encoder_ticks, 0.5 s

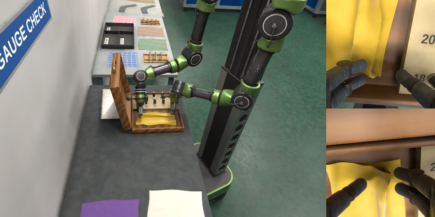R joints 3 -2 84 40 -73 99, 468 -175 43, 0 0 -100, -35 -94 0, 36, tips 0 -27 145, 12 26 147, -12 26 146. L joints -53 -4 88 38 -64 111, 264 -122 45, 0 -1 -100, -35 -94 1, 39, tips 0 29 146, 12 -26 146, -12 -26 147. Torso joints 841. Base. Camera 886 785 1015, -39 -64 -66, -88 46 7
2084,2029,3009,2501,1214,3173,36,0,-27,145,12,26,147,-12,26,146,1446,1997,3045,2476,1321,3314,39,0,29,146,12,-26,146,-12,-26,147,841,0,0,2048

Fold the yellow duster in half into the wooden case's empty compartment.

2063,2007,3128,2483,1151,3253,36,0,-28,146,12,26,146,-12,26,146,1476,1970,3167,2461,1227,3350,37,0,28,145,12,-26,146,-12,-26,147,841,0,0,2048
